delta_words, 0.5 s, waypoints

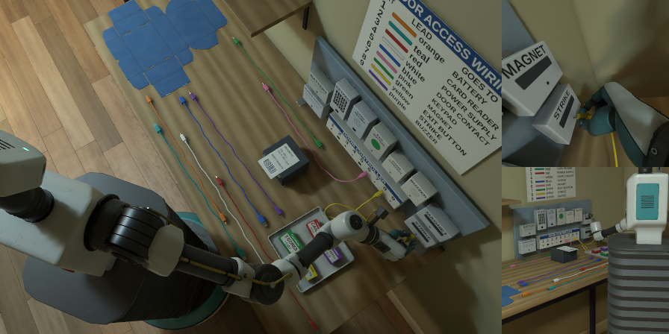R 425 1153 204, 75 56 35, 44 -3 -90, 1, tips 13 35 125, 17 57 126, 6 45 62, -10 43 55, -22 42 51. Base. Camera 1216, -4 93 36, 100 5 0

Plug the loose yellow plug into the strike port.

R right 4 down 4 away 3 close 1t504522492i503478491m500500501r499500500l500500500 B500500500
